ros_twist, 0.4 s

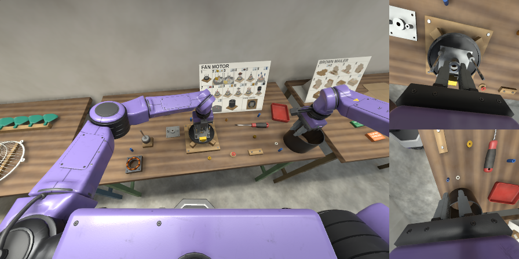R 461 -477 172, 0 -1 -100, 99 12 0, 22. L 519 -37 102, -1 0 -100, 13 -99 0, 25. Base. Head 0 57. Camera 120 0 715, 54 0 -84, 0 -100 0

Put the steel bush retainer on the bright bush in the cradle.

right_twist: {linear: {x: 0.000, y: 0.000, z: 0.000}, angular: {x: 0.00, y: 0.00, z: 0.00}}
right_gripper: {position: 0.022}
left_twist: {linear: {x: 0.000, y: -0.001, z: -0.019}, angular: {x: 0.00, y: -0.02, z: -0.02}}
left_gripper: {position: 0.016}
cmd_vel: {linear: {x: 0.000, y: 0.000}, angular: {z: 0.000}}
head: {pan: 0.00, tilt: 0.00}
